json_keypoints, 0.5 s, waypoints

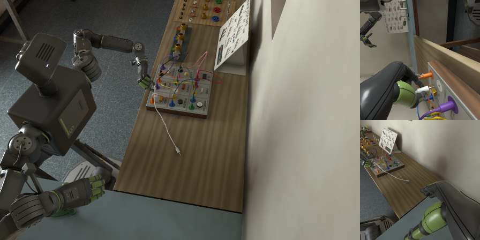R 321 -279 378, -31 38 -87, 77 64 1, 96, tips 15 -12 123, 21 106 124, 4 106 125, -13 107 122, -28 104 102. L 257 417 90, 80 -14 -58, 15 99 -2, 1, tips 15 -36 124, 16 -59 125, 6 -45 63, -11 -43 57, -22 -41 51. Base. Camera 722 -526 1247, -18 56 -81, 94 34 2
{"right": {"points": [358.9, -325.0, 482.4, 276.9, -316.0, 377.7, 366.1, -241.8, 378.5], "thumb": [14.9, -12.1, 123.1], "index": [21.1, 105.7, 124.2], "middle": [4.0, 106.3, 125.3], "ring": [-12.5, 106.7, 121.6], "little": [-28.1, 104.4, 102.2]}, "left": {"points": [160.9, 433.9, 159.8, 258.8, 427.8, 90.0, 255.6, 407.0, 90.4], "thumb": [15.2, -36.0, 124.2], "index": [15.7, -59.2, 125.4], "middle": [6.4, -44.9, 63.1], "ring": [-10.5, -42.6, 56.7], "little": [-22.0, -41.4, 51.4]}, "base": [0.0, 0.0, 0.000]}

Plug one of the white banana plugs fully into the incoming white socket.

{"right": {"points": [358.8, -325.4, 482.3, 276.9, -316.2, 377.6, 366.1, -242.1, 378.5], "thumb": [14.9, -12.0, 123.1], "index": [21.1, 105.6, 124.3]}, "left": {"points": [158.2, 436.4, 148.4, 259.9, 427.6, 84.5, 256.7, 407.8, 85.3], "thumb": [16.3, -42.1, 122.0], "index": [16.3, -53.1, 123.6], "middle": [6.3, -45.0, 63.8], "ring": [-10.7, -42.8, 56.5], "little": [-21.6, -41.4, 51.2]}, "base": [0.0, 0.1, 0.000]}
